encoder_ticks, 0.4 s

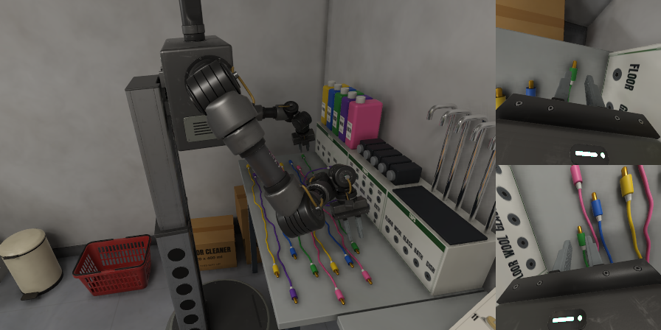R joints 27 21 -64 88 60 -107 93, 483 -266 56, 12 -39 -91, -98 11 -17, 26. L joints 27 28 -19 73 -55 -77 149, 569 421 57, 22 35 -91, 97 -15 18, 26. Torso joints 927. Base. Camera 16 -959 745, 15 87 -46, 98 -20 -6
2357,2288,1320,3052,2731,826,3110,26,2359,2361,1827,2876,1417,1166,3740,26,927,0,0,2048

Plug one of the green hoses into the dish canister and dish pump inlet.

2368,2231,1378,2933,2687,788,3052,26,2421,2318,1799,2739,1423,1110,3701,26,927,0,0,2048
